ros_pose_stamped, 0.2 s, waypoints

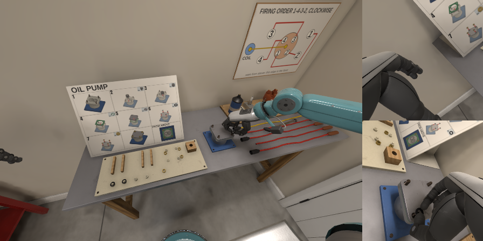R 447 -321 70, -1 0 -100, 72 69 -1, 3, tips 18 33 107, 18 58 108, 6 44 63. L 398 410 151, 0 0 -100, -100 0 0, 96, tips 15 12 123, 21 -106 124, 4 -106 125. Base. Head -14 44. Camera 169 -20 481, 69 -18 -70, -25 -97 0
right_pose: {position: {x: 0.4470, y: -0.3214, z: 0.0703}, orientation: {x: -0.394, y: -0.919, z: 0.002, w: 0.003}}
right_gripper: {position: 0.0030}
right_thumb: {thumb_x: 0.0176, thumb_y: 0.0331, thumb_z: 0.1066}
right_index: {index_x: 0.0185, index_y: 0.0581, index_z: 0.1078}
right_middle: {middle_x: 0.0065, middle_y: 0.0442, middle_z: 0.0634}
left_pose: {position: {x: 0.3984, y: 0.4097, z: 0.1506}, orientation: {x: -0.707, y: 0.707, z: 0.000, w: 0.000}}
left_gripper: {position: 0.0960}
left_thumb: {thumb_x: 0.0152, thumb_y: 0.0120, thumb_z: 0.1231}
left_index: {index_x: 0.0212, index_y: -0.1057, index_z: 0.1242}
left_middle: {middle_x: 0.0041, middle_y: -0.1062, middle_z: 0.1253}
base: {forward: 0.0000, left: 0.0000, turn_left: 0.000}
head: {pan: -0.249, tilt: 0.775}

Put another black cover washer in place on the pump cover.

right_pose: {position: {x: 0.4470, y: -0.3217, z: 0.0573}, orientation: {x: -0.387, y: -0.922, z: 0.001, w: 0.003}}
right_gripper: {position: 0.0000}
right_thumb: {thumb_x: 0.0177, thumb_y: 0.0362, thumb_z: 0.1047}
right_index: {index_x: 0.0186, index_y: 0.0541, index_z: 0.1054}
right_middle: {middle_x: 0.0065, middle_y: 0.0443, middle_z: 0.0635}
left_pose: {position: {x: 0.3986, y: 0.4097, z: 0.1500}, orientation: {x: -0.707, y: 0.707, z: 0.000, w: 0.000}}
base: {forward: -0.0006, left: -0.0002, turn_left: 0.000}
